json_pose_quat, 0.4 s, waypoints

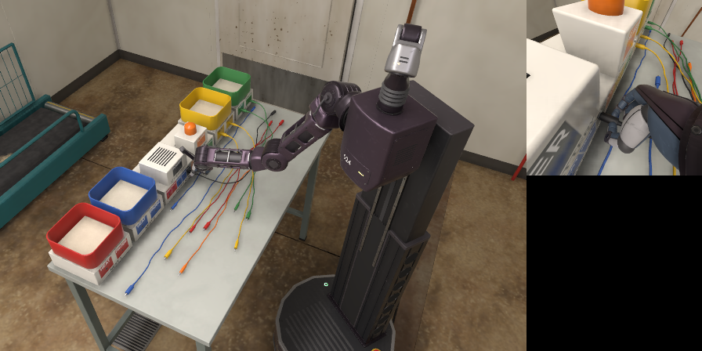R 386 -556 28, 44 -23 -87, -78 -58 -25, 3, tips 13 27 90, 15 46 93, 6 38 53, -9 37 46, -19 35 43. Base. Camera 791 651 1262, -36 -61 -70, -88 48 4
{"arm": {"position": [0.386, -0.556, 0.028], "rotation": [0.005, -0.850, 0.460, -0.258], "gripper": 0.003, "thumb": [0.013, 0.027, 0.090], "index": [0.015, 0.046, 0.093], "middle": [0.006, 0.038, 0.053], "ring": [-0.009, 0.037, 0.046], "little": [-0.019, 0.035, 0.043]}, "base": [0.000, 0.000, 0.000]}

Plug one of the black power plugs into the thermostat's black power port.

{"arm": {"position": [0.388, -0.559, 0.029], "rotation": [0.004, -0.850, 0.458, -0.261], "gripper": 0.000, "thumb": [0.018, 0.047, 0.079], "index": [0.020, 0.027, 0.078], "little": [-0.018, 0.034, 0.043]}, "base": [0.000, 0.000, 0.001]}
